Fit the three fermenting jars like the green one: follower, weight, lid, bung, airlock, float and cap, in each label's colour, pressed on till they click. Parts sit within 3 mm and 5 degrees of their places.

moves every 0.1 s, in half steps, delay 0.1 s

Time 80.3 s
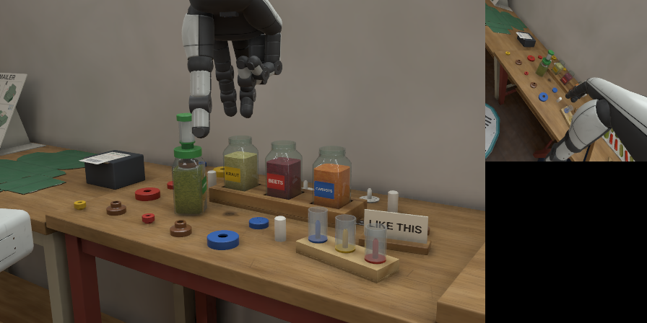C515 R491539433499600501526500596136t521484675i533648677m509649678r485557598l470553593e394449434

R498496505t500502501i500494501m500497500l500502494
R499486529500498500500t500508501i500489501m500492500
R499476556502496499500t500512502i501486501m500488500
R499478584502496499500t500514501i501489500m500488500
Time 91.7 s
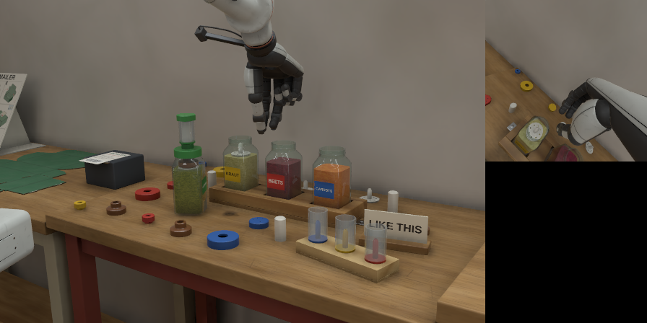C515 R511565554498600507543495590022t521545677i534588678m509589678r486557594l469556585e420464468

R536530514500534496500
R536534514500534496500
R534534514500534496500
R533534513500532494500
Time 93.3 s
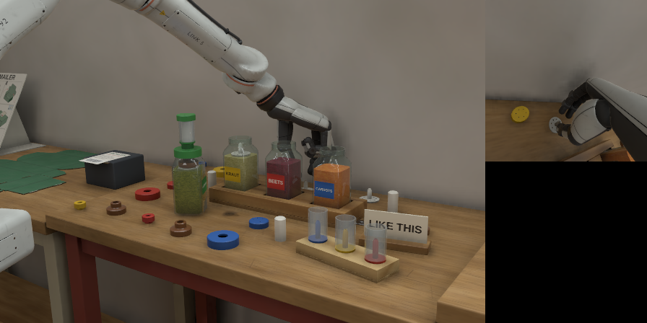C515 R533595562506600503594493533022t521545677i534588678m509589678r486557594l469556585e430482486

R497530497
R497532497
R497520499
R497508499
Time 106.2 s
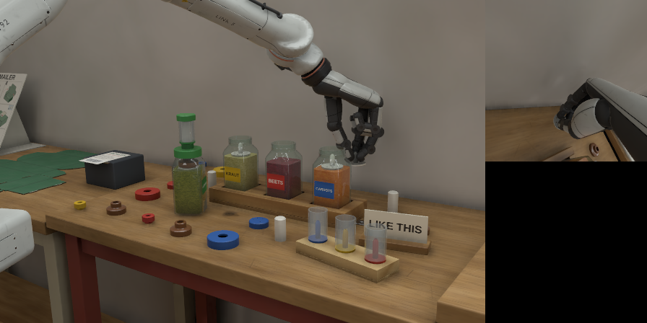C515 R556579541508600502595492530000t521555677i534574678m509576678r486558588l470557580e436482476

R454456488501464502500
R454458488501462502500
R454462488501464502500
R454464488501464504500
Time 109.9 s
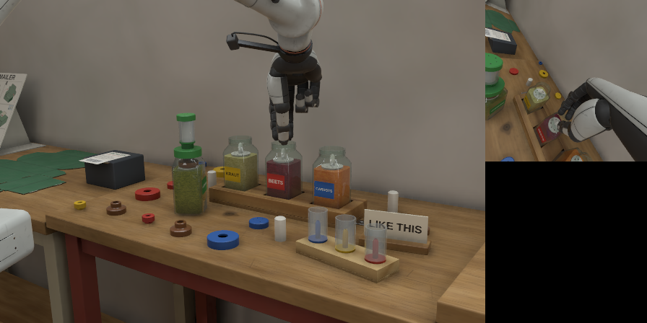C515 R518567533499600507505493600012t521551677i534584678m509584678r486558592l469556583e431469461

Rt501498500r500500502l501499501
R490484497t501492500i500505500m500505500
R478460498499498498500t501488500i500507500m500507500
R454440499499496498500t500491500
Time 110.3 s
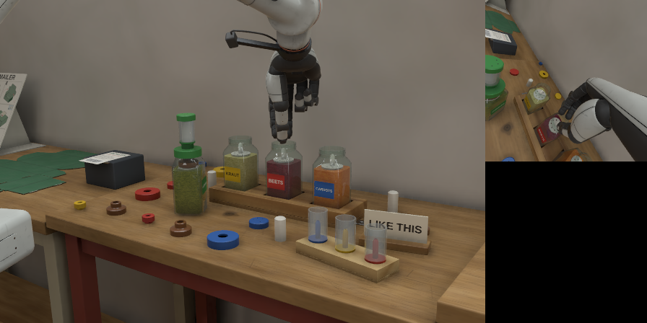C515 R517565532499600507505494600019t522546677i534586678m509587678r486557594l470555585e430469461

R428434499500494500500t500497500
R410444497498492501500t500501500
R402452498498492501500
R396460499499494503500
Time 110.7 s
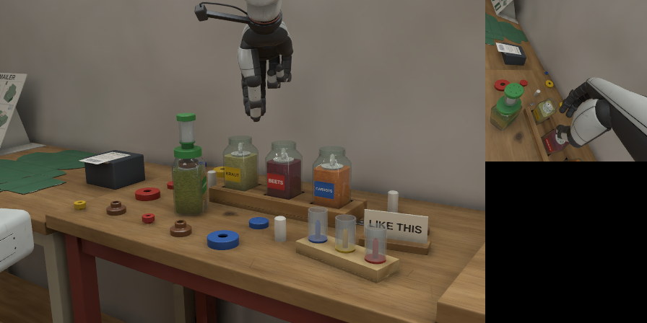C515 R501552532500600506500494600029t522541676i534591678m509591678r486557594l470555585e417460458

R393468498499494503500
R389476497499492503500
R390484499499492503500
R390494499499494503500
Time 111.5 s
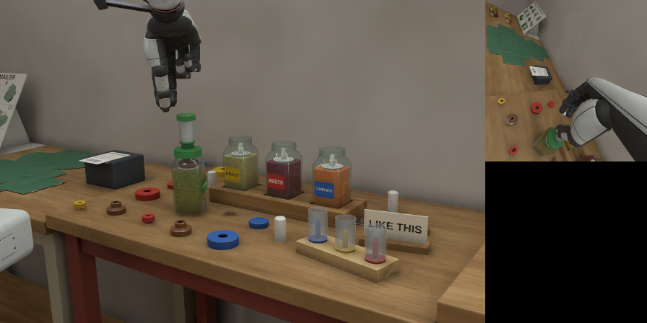C515 R455548532500600506490494599029t522541676i534591678m509591678r486557594l470555585e383448445

R409558500499494503500
R420572500501494502500
R433584499501496502500
R448592499501496502500
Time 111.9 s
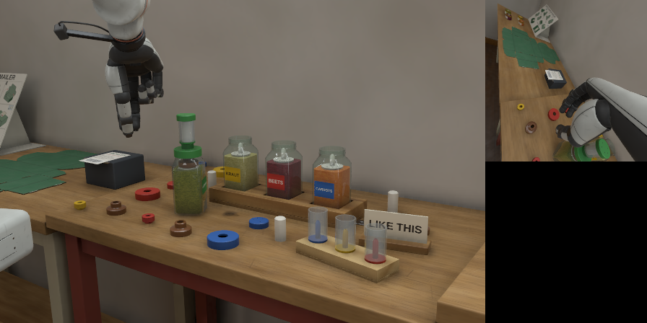C515 R436562532500600505486495599029t522541676i534591678m509591678r486557594l470555585e375447441

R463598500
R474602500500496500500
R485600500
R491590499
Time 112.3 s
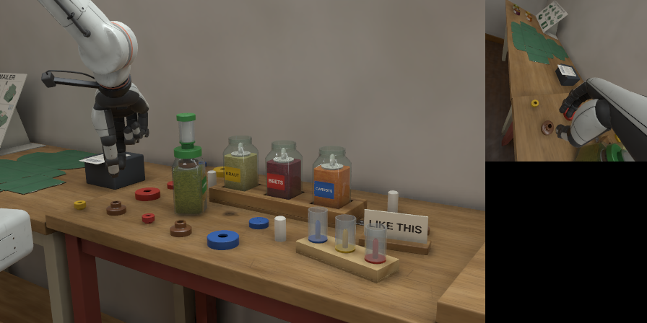C515 R427583532499600504483496599029t522541676i534591678m509591678r486557594l470555585e382448447

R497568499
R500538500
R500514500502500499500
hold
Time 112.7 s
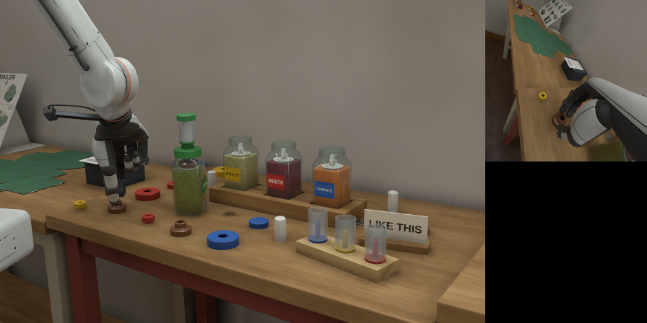C515 R427596532499600505484495599029t522541676i534591678m509591678r486557594l470555585e392450456

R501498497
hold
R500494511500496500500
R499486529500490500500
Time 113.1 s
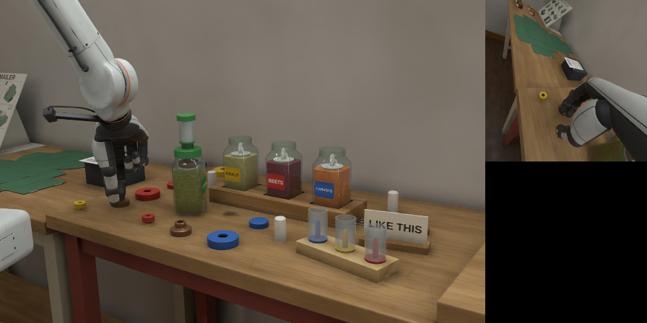C515 R427596532499600505483495598029t522541676i534591678m509591678r486557594l470555585e392450456

R498490538500488500500
R497504531500490500500
R499512520501494502500
R501506508503498501500
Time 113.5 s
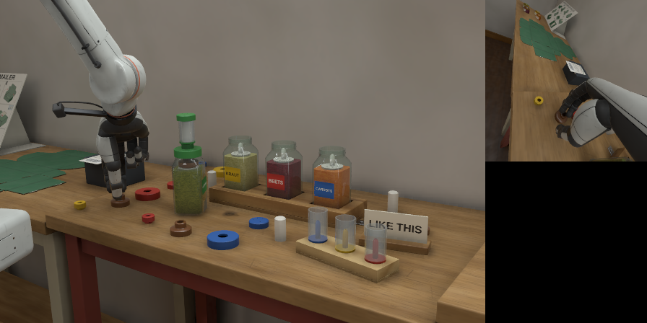C515 R426596539499600504475496597029t522541676i534591678m509591678r486557594l470555585e394451460

hold
hold
hold
hold
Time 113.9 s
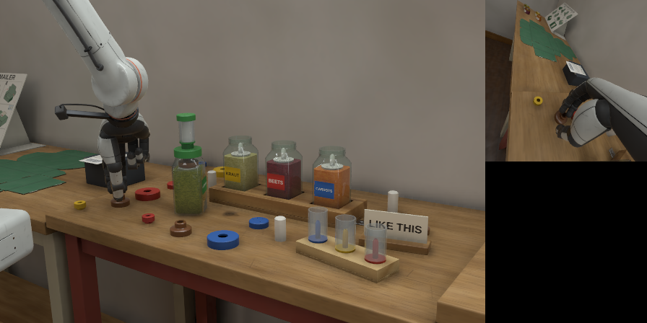C515 R426596540499600505475494597029t522541676i534591678m509591678r486557594l470555585e396452461

hold
R502500499
hold
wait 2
R497490514
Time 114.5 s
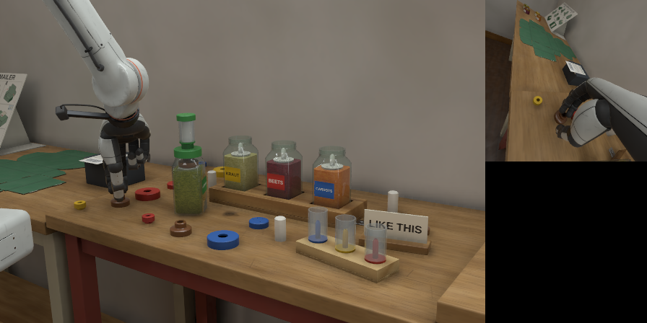C515 R427596540499600505475494597029t522541676i534591678m509591678r486557594l470555585e396452461

R498486527
R499496529
R497510519
R499508509
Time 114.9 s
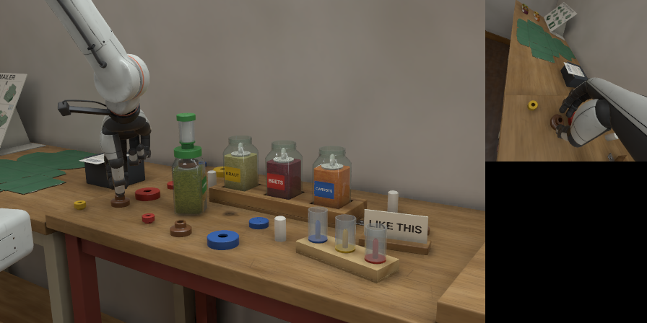C515 R426596545499600505475495597029t522541676i534591678m509591678r486557594l470555585e396452463

hold
hold
hold
R498512501t500503500i500497500m500497500
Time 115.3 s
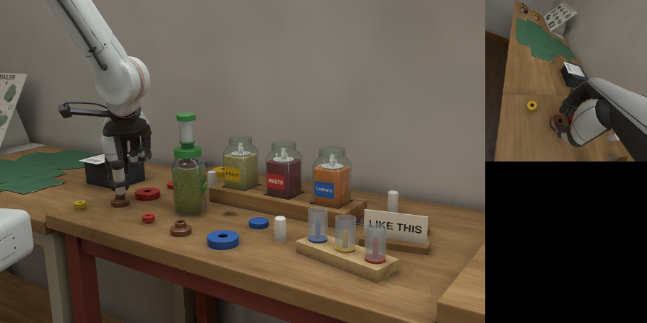C515 R426596546499600505475495597029t522541676i534591678m509591678r486557594l470555585e397453464

R498524501t500502500i500499500m500499500
R499526498t500507499i499497499m500497499r500500498l500501498
R499518498t499500500i500499500m499500500r500499500l500501500
R499510498t500504499i500497499m500497499r500500499l500500499
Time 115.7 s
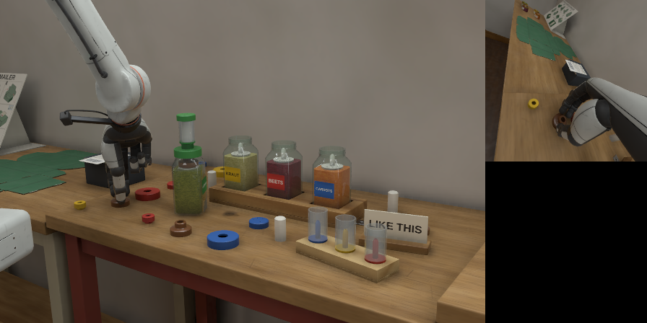C515 R426600546499600505475495597023t522545676i533589678m509589677r486557593l470556584e399454467

Rt500509498i500495499m500495499r500500496l500500497
R500510500t501513496i499494498m500493497l501501496
R500506500500498500500t501513497r500500496
R497498499r500500496l501501497
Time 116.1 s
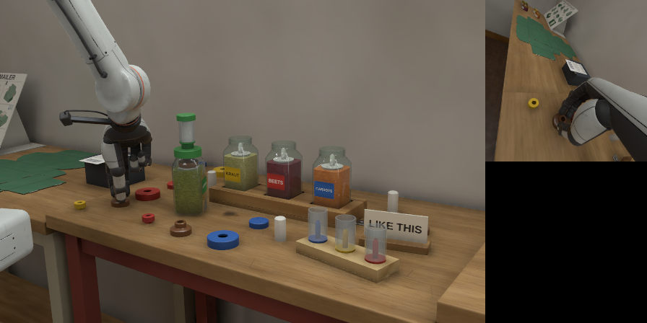C515 R427600546499600505475495597019t522548675i534586677m509589678r486557589l470556580e399454467

R499480498i499495499r500500496l501501497
R499456498t500507498i499496499m500494498r500501496l500501497
R504432499t501503499i499495499r500501496l500501497
R511412500i499494499r499501496l500501497
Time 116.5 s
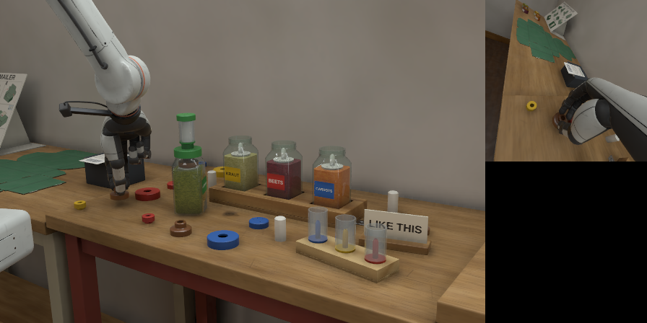C515 R426594546499600505474495597014t521550675i533587678m509584676r486558585l470558577e397453464

R522402500t501505499m500498500r499501496l500501497
R530402501t501508498i499494498l500501497
R541406501t502510498i499494498m500498500r500502498
R555408502t502510497m500498499
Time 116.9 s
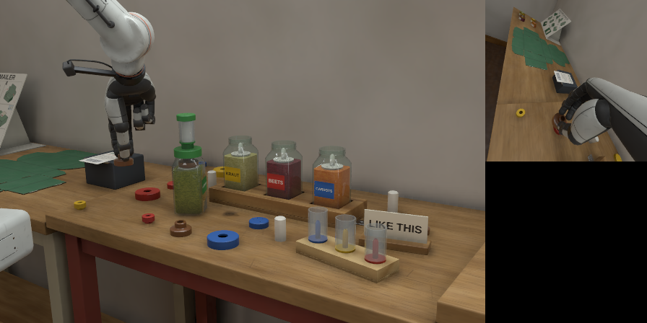C515 R432574546499600506474494596014t521549675i533586678m509583676r486559581l469559573e388449454

R564418502t502510497i499492498m500497499r500502499
R572428503t502510497m500496499r499502499
R581436504
R588446504t502510497i499491497
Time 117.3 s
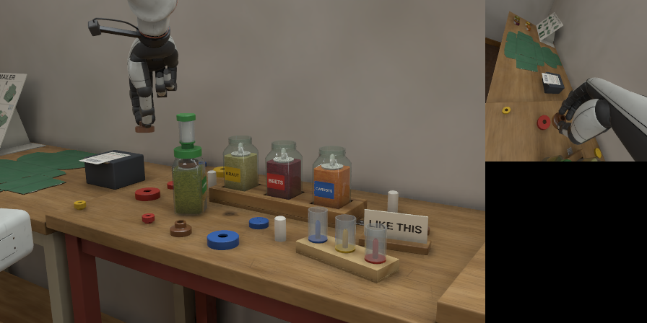C515 R446557547499600506474494596012t521550675i534586678m509582676r486561580l469559572e388449452

R595456505
R597468506
R599482505
R601492505
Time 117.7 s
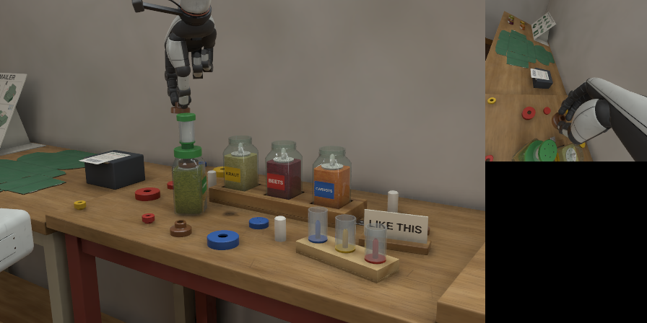C515 R467548548498600505474494596012t521550675i534585678m509581676r485561580l469559572e399452458

R599508505
R595524505
R581542504
R557554503
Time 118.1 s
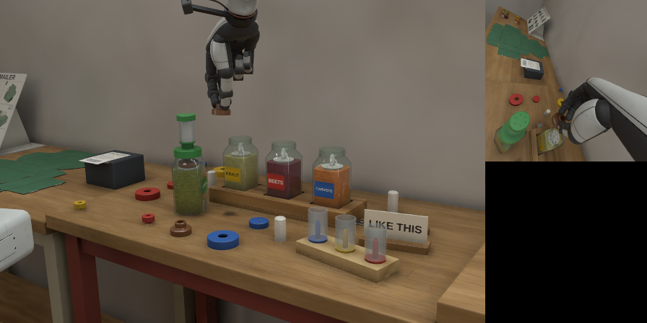C515 R489552550498600505474495596012t521550675i534585678m509581676r485561580l469559572e416460465

R533554502
R511540500
R499522498
R496508500t503511497i498490497m500499500
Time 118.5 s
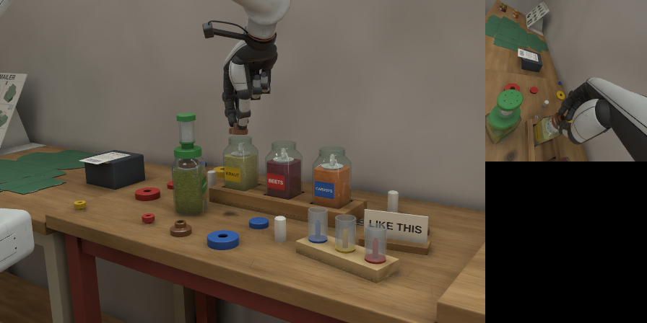C515 R496562550498600505474495596012t521550675i534585678m509581676r485561580l469559572e424467468

Rt502507499i498493498m500501501
hold
hold
Rt502508498i499491498m500499500
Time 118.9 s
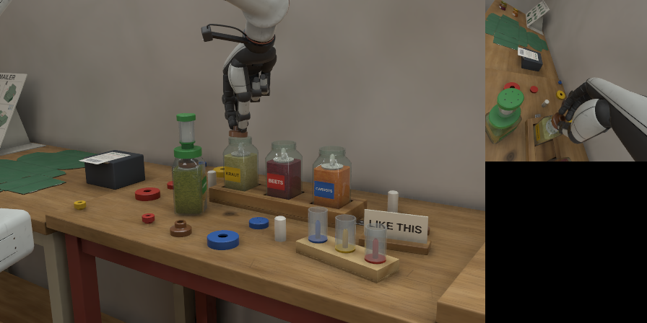C515 R496563550498600505474494596012t521550676i534586678m509581677r485561580l469559572e424467468

hold
R497496497
hold
hold
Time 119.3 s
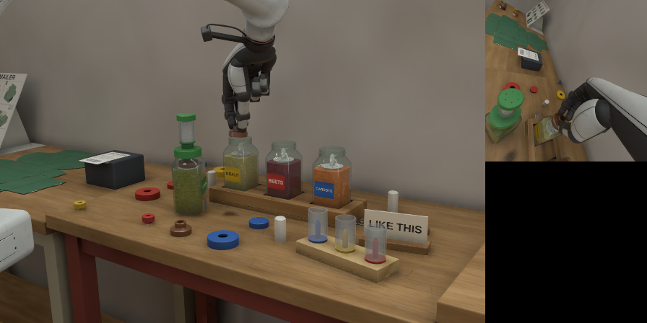C515 R495563550498600505474494596012t521550676i535585678m509581677r485561580l469559572e424467468

R497498499t503509498i498491497
hold
Rt503510497i498490497m500498499
R502502499
R505504502
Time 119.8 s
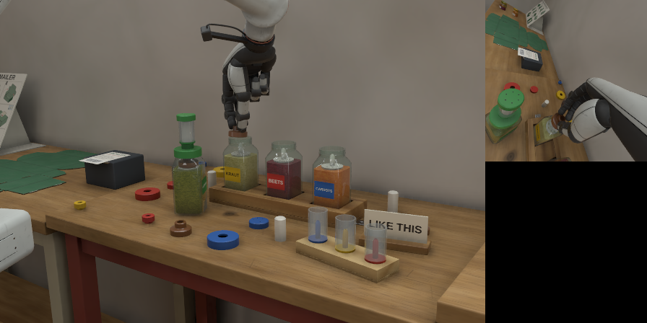C515 R495563550498600505474494596012t521550676i534585678m509580677r485561580l469559572e424467468

R504504500t503509498m500500501
R500502500
R499504498m500501501
R497508499t503508498i498492498
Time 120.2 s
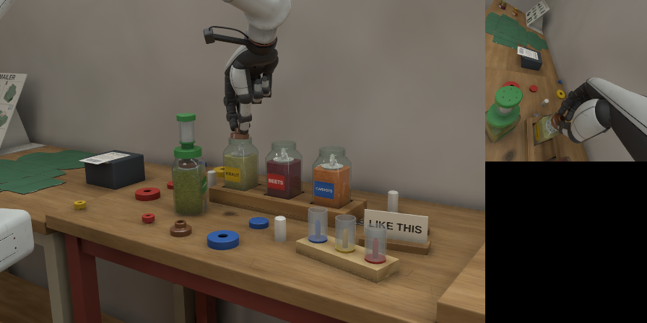C515 R497564550498600505474494596011t521550676i535585678m509580677r485561580l469559572e425468469

R497510497t503506498i498493498m500502500
R497508499t503505499i498494498r500500501l500500501
R499504498t502503499i499495498m500502501r500499502l501499502
Rt501504499i499494498m501500500r500499503l501499503
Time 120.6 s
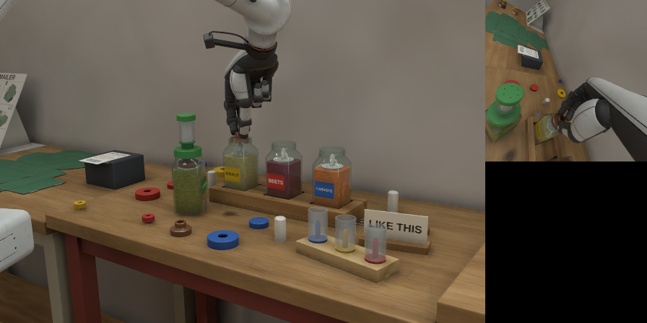C515 R496566550498600505474494596013t522549676i534585679m509581677r485561580l469559572e426468469

Rt501506498i499493498m500499499l501499502
Rt501508498i498492498m500497499r500500499l501500500
Rt501507498i499494498m500498499l500500499
Rt501502499i500498499m500500501r500500499
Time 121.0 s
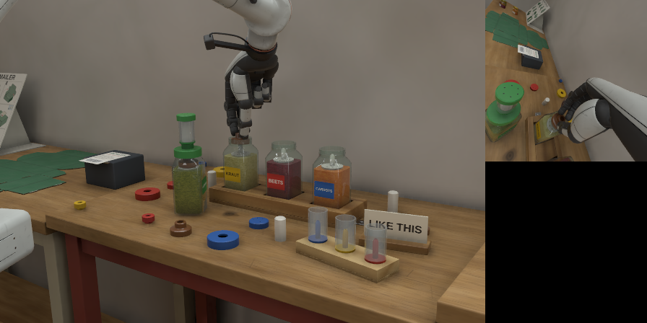C515 R497567550498600505474494596013t522549676i534585679m509581677r486560583l469558575e426469469

Rt500499500i500501500m500502501r500500501l500500501
Rt500498500i500502500m500503501r500500501
Rt500497500i500502500m500504500
Rt500496501i500502500m500504500
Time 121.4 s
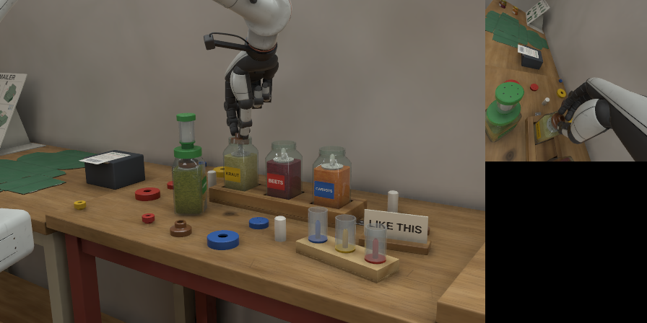C515 R497567550498600505474494596014t522549676i534587679m509582678r486560582l469558575e426469469

Rt500494501i500504500m500504500
Rt500494501
hold
Rt501494500
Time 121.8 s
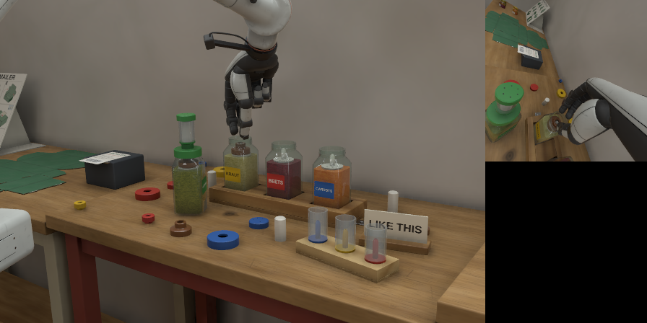C515 R497567550498600505474494596021t522546676i534590679m509587677r486560582l469558575e426468469

R496496495500502500500t501493500i500501500m500503500r500499502l501499501
R491474489500510500500t500492500m500504500r500498506l500499502
R483450474499518498500t499493501r500498507l501497505
R471436454500526500500t499500500i499500499r500499507
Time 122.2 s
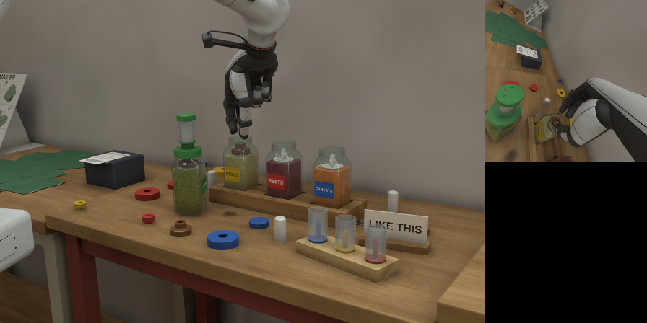C515 R496565550498600505477495597029t523540676i534592679m509589678r486559585l469558576e424467468

R459438437500532500500t499503500r500498504l501498504
R452446422500534500500r500500503
R447456418500534500500t500503500r500500503l501500503
R449472415498534501500
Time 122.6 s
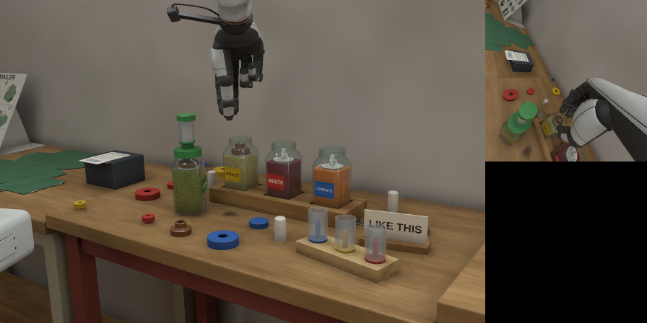C515 R488552537500600506500494600030t521540676i534592678m509591678r486557592l469555581e406454456

R448484413498534501500t500501500l501500502
R448504413498534501500l500501502
R447524416498534501500
R453548426498530501500
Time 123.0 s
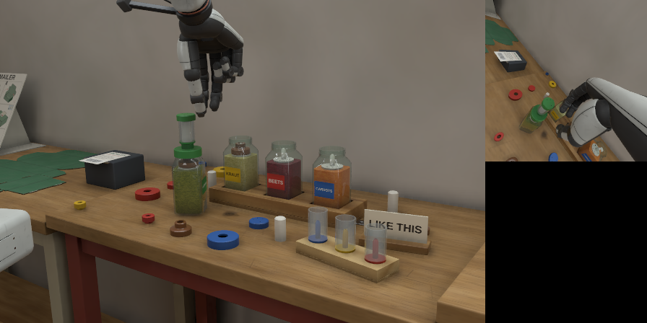C515 R477548518502600506527493596028t522542676i533592678m509591678r486557594l470555584e383448444

R462566438496526501500
R471584449496522501500
R479592463498518501500
R485600474498514501500
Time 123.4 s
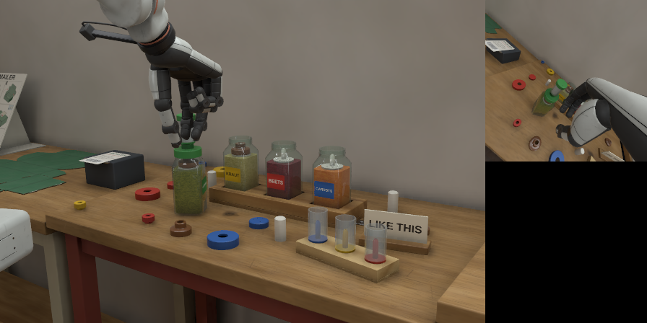C515 R468562504503600506547494588028t522542676i533592678m509591678r486557594l470556585e371447439

R491598482498512501500
R493594488498510501500
R494590491499506498500
R499572496499504498500
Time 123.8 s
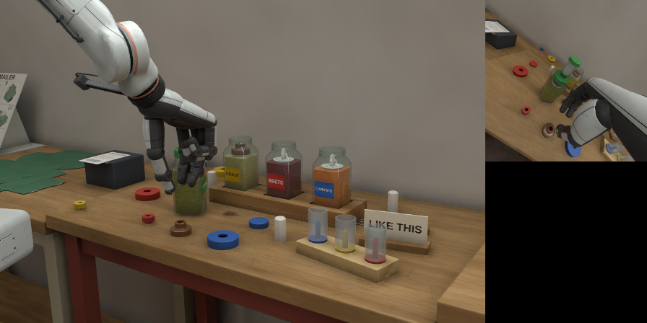C515 R466584499502600505556495583028t522542676i533592678m509591678r486557594l470556585e381447443

R499552498499504498500
R500528500
hold
R501498502
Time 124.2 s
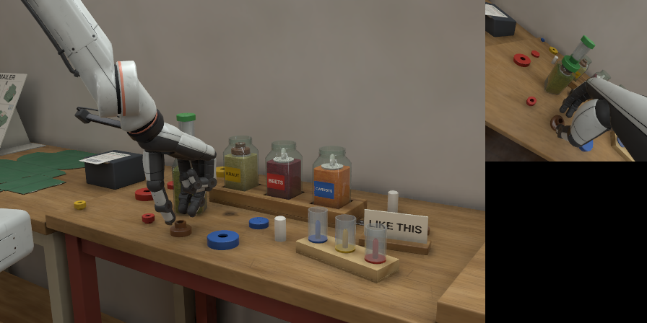C515 R465596498503600504558495581028t522542676i533592678m509591678r486557594l470556585e392449446

hold
Rt500501500m500499500
R500508500t500504500i500496500m500496500
R500520500
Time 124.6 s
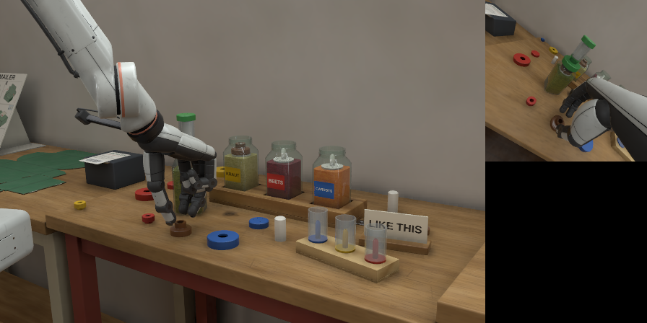C515 R465596498503600504558495581028t522542676i533592678m509591678r486557594l470556585e392449446

R500522500
R498518501t500502500i500501500r500500499l500500499
R497510499t499500500i500500501r500499500l501500500
Rt500502499i500499500m500499500r500500499
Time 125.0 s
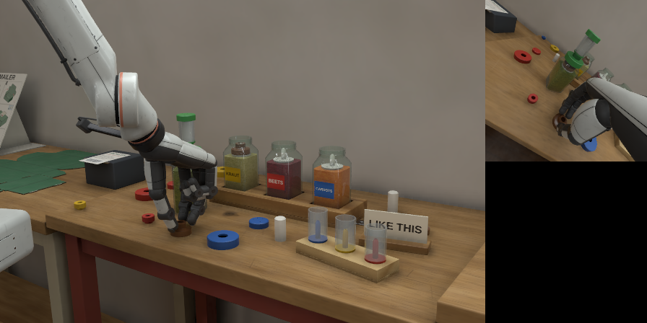C515 R466600498503600504558495581021t522546676i533588678m509587677r486557594l470556585e396450448

Rt501507498i499496499m500496499r500501497l501500497
R500504500t501513497i499493498m499493498r500500496
R500500500t501513497r500500496l501500496
R500492500i499494498r500500496l501501496
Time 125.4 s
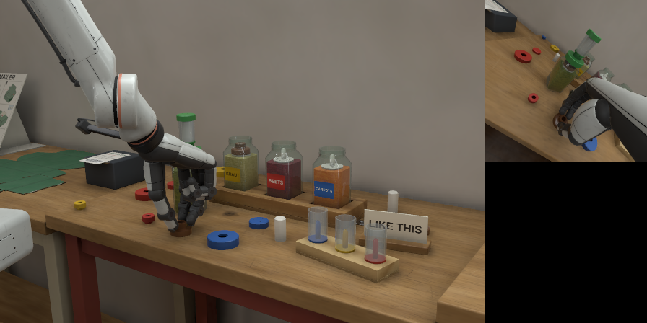C515 R465600498503600504558495581016t521549675i533587678m509584677r486557591l470556582e396450448

R503480501500498500500i499492498r500500496
R512462504500496500500t500506498i499493498m500497499r500501496l500501497
R529450508500496500500r500501496l500500497
R550444512500494500500r500501496l500501497
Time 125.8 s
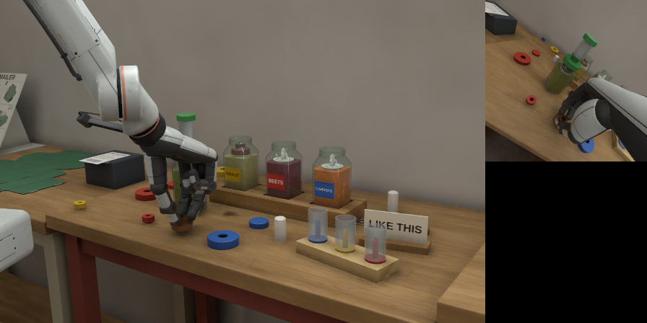C515 R467596499503600504557495582015t522550676i533587678m508584677r486557586l470557578e393449447

R569438515500492500500i499494498r499501496l500501497
R578438516500492500500t501509498r499501496l500501497
R580438517500494500500t501510498i499493498m500496499r499501497l500501497
R578444518500494500500t501512497i499492498r500502498l500501498
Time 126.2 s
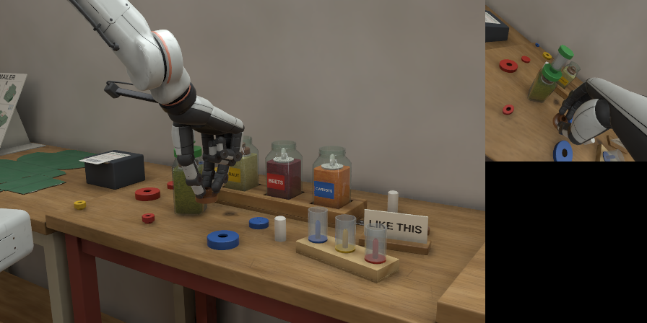C515 R481583502503600504552494585015t521549676i533587678m508584677r486558582l469558574e394449446

R581446519500494500500m500496498
R581448519500494500500t501512496i499490497m500494498r500502499
R585446520501492497500
R586448521501492497500
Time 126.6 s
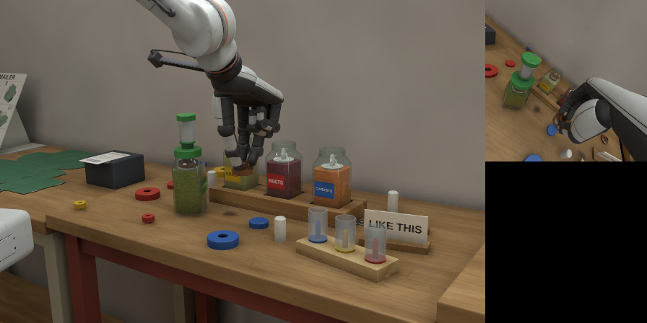C515 R499571506502600504548495588014t521550676i534587678m509584677r486560580l469559572e403452448

R586452521501494497500
R589456522501494497500
R589460522502492499500
R593464521502492499500
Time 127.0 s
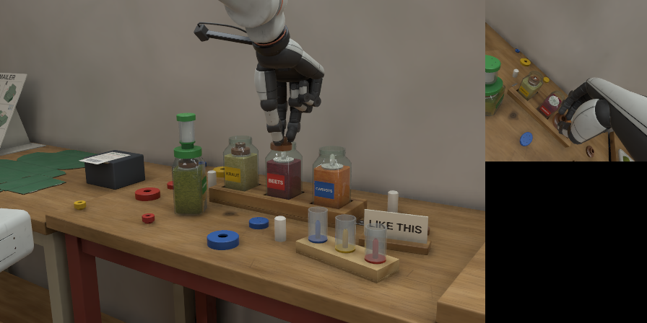C515 R519561511502600504543495590014t521550676i534587678m509583678r486561579l469559572e415457451

R590478520501492497500
R574502518501492497500
R555520514501494497500
R528526506
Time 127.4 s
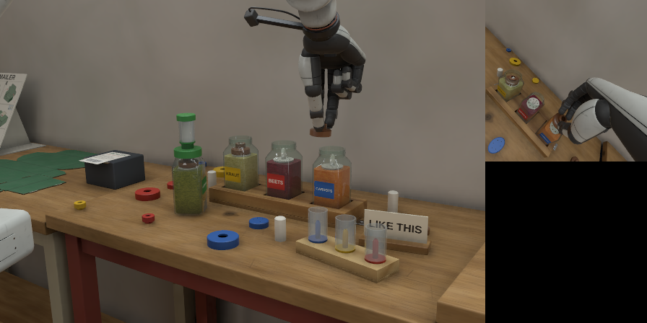C515 R538558515501600504536496593014t521550676i534587678m509583678r486561579l469559572e432469455

R507520501
R497508499t501511497i498491497m500495498
R497500499501500497500t501509498m500496498
Rt501508498i498492497m500497498
